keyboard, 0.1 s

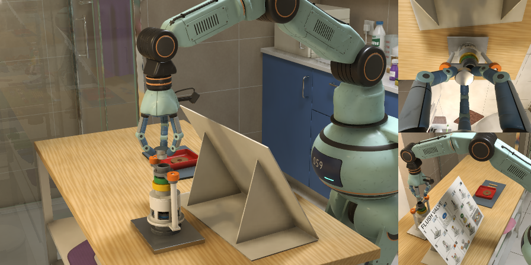R -100 475 1372, 0 100 0, -10 0 -99, 32, tips 0 -24 146, 20 12 146, -22 12 146. Base. Camera 695, -1 30 95, 100 2 0

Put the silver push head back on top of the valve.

> f1 s2 x15
